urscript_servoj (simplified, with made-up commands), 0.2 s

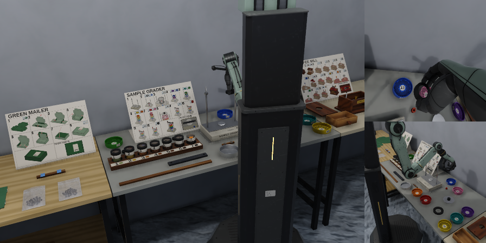R joints -11 7 124 -18 -97 22, 568 48 206, 0 0 -100, 95 -32 0, 47, tips 20 22 148, 31 88 150, 8 87 150, -14 51 68. Torso joints 667. Base. Camera -1434 398 957, 91 -2 -42, -5 -100 -6
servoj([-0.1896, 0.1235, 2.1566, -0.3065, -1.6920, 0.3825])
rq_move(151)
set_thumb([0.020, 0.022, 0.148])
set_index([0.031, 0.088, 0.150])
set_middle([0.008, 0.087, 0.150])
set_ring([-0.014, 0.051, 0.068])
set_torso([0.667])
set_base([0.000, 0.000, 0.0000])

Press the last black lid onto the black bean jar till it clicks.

servoj([-0.3243, 0.1301, 2.1709, -0.3624, -1.7526, 0.4614])
rq_move(184)
set_thumb([0.021, 0.037, 0.146])
set_index([0.030, 0.081, 0.149])
set_middle([0.008, 0.081, 0.148])
set_ring([-0.013, 0.050, 0.068])
